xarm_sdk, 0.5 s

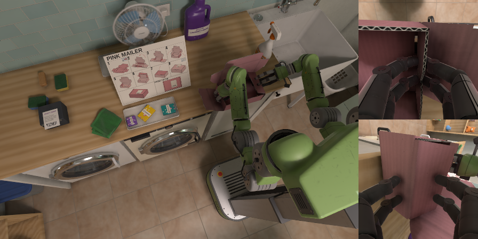R 502 -111 991, 13 83 -54, -12 56 82, 54, tips 18 -36 146, 18 34 146, -18 33 146, -18 -36 146. L 507 111 930, 8 7 -99, 3 100 7, 0, tips 19 8 145, 18 -6 146, -18 -5 145, -18 9 146. Base. Camera 64 549 2021, 34 -14 -93, -34 -94 2
right.set_servo_cartesian([502.0, -110.8, 990.9, 123.5, 10.1, 177.5])
right.set_gripper_position(363)
right.move_thumb(18.3, -35.8, 145.8)
right.move_index(18.4, 34.0, 145.9)
right.move_middle(-18.4, 32.9, 145.9)
right.move_ring(-18.4, -36.2, 145.9)
left.set_servo_cartesian([506.8, 111.3, 929.8, 176.1, 4.3, 177.7])
left.set_gripper_position(0)
left.move_thumb(18.7, 8.2, 145.3)
left.move_index(18.4, -5.6, 145.5)
left.move_middle(-18.4, -4.8, 145.5)
left.move_ring(-18.4, 9.1, 145.5)
base.move(0.0, 0.0, 0.0)

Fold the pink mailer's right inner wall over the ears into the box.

right.set_servo_cartesian([504.0, -103.4, 982.3, 139.9, 9.8, 177.4])
right.set_gripper_position(393)
right.move_thumb(18.3, -37.3, 147.0)
right.move_index(18.4, 37.1, 146.5)
right.move_middle(-18.4, 37.0, 146.6)
right.move_ring(-18.4, -37.2, 146.8)
left.set_servo_cartesian([505.6, 111.9, 924.0, 176.1, 3.9, 177.8])
left.set_gripper_position(3)
left.move_thumb(18.8, -2.2, 140.8)
left.move_index(16.4, 5.2, 140.8)
left.move_middle(-20.4, 7.1, 139.8)
left.move_ring(-20.4, -3.7, 140.5)
base.move(0.0, -0.1, 0.0)
